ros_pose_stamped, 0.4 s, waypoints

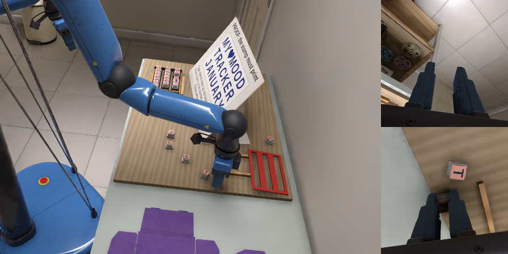R 299 -627 42, 0 0 -100, 84 54 0, 17. L 297 140 127, 25 -7 -97, 23 97 -1, 28. Base. Camera -299 -960 839, 59 46 -67, 69 -71 12
right_pose: {position: {x: 0.2992, y: -0.6272, z: 0.0419}, orientation: {x: -0.479, y: -0.878, z: 0.001, w: 0.001}}
right_gripper: {position: 0.0169}
left_pose: {position: {x: 0.2974, y: 0.1404, z: 0.1266}, orientation: {x: 0.116, y: 0.985, z: -0.018, w: 0.130}}
left_gripper: {position: 0.0278}
base: {forward: 0.0000, left: 0.0000, turn_left: 0.000}

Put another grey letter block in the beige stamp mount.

right_pose: {position: {x: 0.3085, y: -0.6087, z: 0.0865}, orientation: {x: -0.479, y: -0.878, z: -0.002, w: -0.001}}
right_gripper: {position: 0.0000}
left_pose: {position: {x: 0.2978, y: 0.1406, z: 0.1266}, orientation: {x: 0.116, y: 0.985, z: -0.018, w: 0.130}}
base: {forward: 0.0000, left: -0.0002, turn_left: 0.000}
